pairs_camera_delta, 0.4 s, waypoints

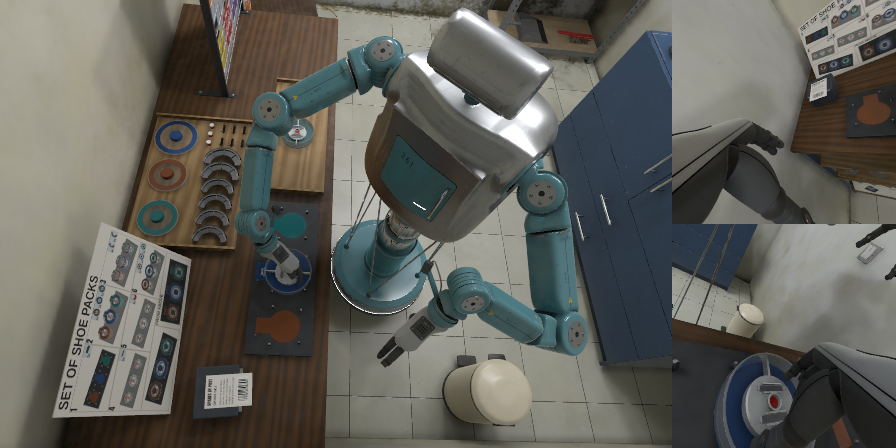R -143 132 1175, -9 41 91, 75 63 -21, 55, tips 15 -1 124, 15 95 126, 6 44 72. L 145 258 899, -9 42 90, 72 -60 35, 96, tips 15 12 123, 21 -106 124, 4 -106 125. Base. Camera 1176, 9 -42 -90

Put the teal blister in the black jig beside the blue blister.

R: position x=+30 y=-84 z=-2 rotation rx=-0.6 ry=+1.1 rz=+1.8 grip=-4 thumb thumb_x=+0 thumb_y=+4 thumb_z=+0 index index_x=+0 index_y=-3 index_z=+0 middle middle_x=+0 middle_y=+0 middle_z=+3 | L: position x=+0 y=+0 z=+0 | base forward=+0 left=+0 turn_left=+0.0
